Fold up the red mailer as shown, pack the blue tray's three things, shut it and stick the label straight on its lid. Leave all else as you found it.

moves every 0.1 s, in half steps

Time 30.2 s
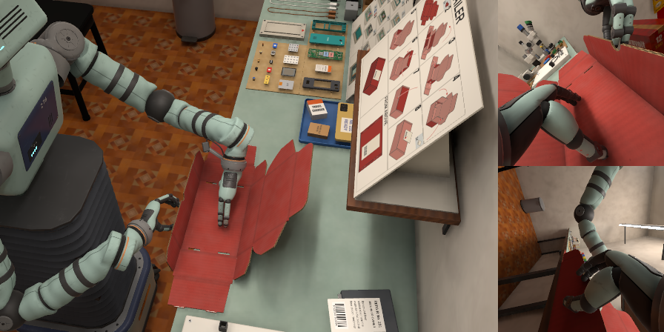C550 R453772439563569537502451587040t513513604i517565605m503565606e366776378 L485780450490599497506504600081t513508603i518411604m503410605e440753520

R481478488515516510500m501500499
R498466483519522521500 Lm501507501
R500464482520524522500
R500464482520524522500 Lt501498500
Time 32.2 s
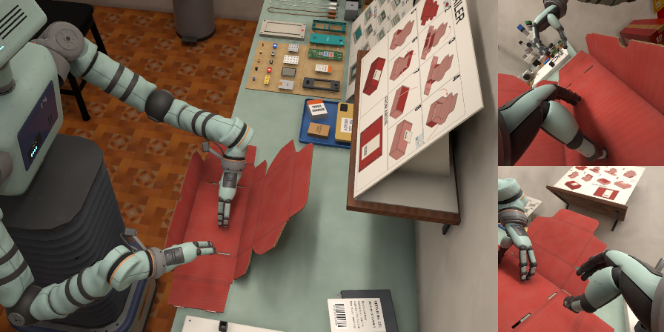C550 R474761405534580549592462498040t512513604i517565605m504565605e376775381 L485780450490599497506504600081t513508603i518411604m504410605e440753520

R530498464519524521500t501500500
R534504466519524521500e536492505
R540510466518524523500e540492509
R551524475518526523500 Lm500507501
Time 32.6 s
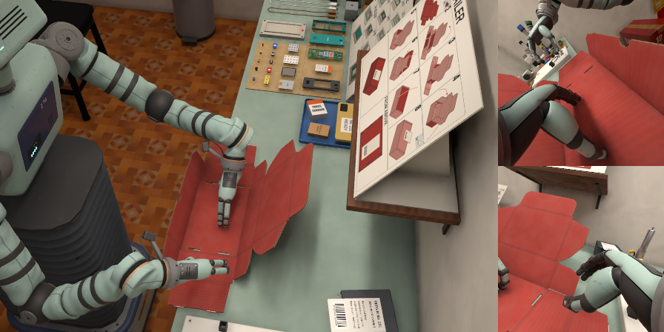C550 R482763398530578555595480476040t512513604i517565605m504565605e384773381 L485780450490599497506504600081t513508603i518411604m503410605e440754520

R561536482516526522500
R568546486516524522500
R572548487517524520500
R548534493511516513500
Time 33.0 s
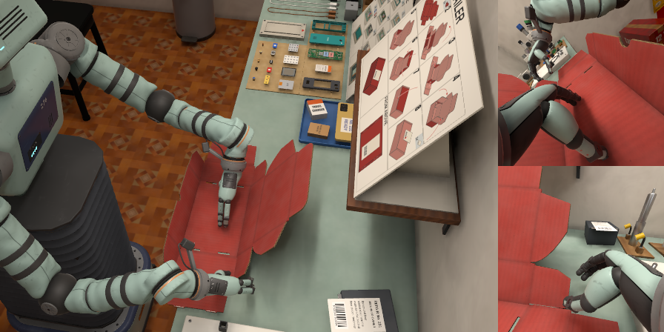C550 R497772395528575560591499459040t512513604i517565605m504565605e395770385 L485780450490599497506503600081t513508603i518411604m504410605e440753520

R517512498504506506500
R502500501
Lm500506503
hold
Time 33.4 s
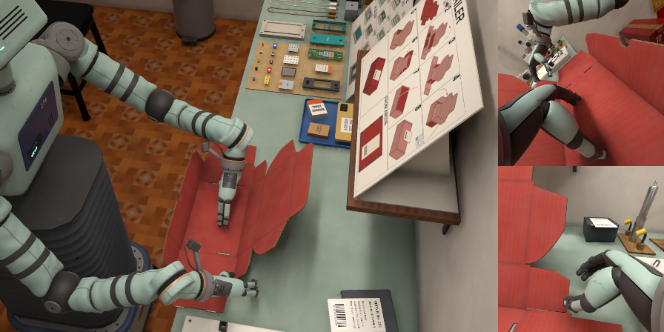C550 R498773395528575560591501458040t512513604i517565605m504565605e396769386 L485780450490599497506503600081t513508603i518411604m503410605e440753520

hold
R500498500 Lm500507502
R501498503
R504502522
R507504544499500497500
